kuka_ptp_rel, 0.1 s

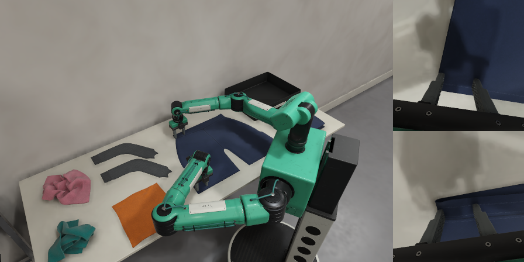R joints 84 26 -87 59 -95 87 -117, 760 -219 866, -1 0 -100, -50 -86 0, 50. L joints 87 34 -96 122 83 -85 58, 449 93 866, 1 0 -100, -50 -87 -1, 50. Torso joints 573. Base. Camera 28 908 2039, 36 -67 -65, -89 -45 -3

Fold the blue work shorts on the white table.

; hold
